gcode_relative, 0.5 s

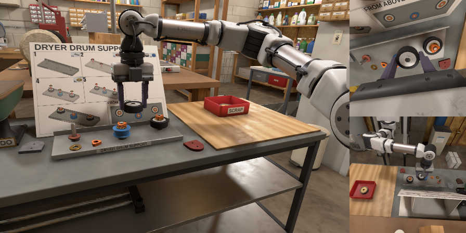R 698 289 906, 0 0 -100, -2 -100 0, 57. Base. Camera 82 455 1105, 84 -42 -35, -43 -90 4

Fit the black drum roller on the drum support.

G91 G1 X10.3 Y108.1 Z-0.1 A-0.1 B0.1 C0.0 S46.8
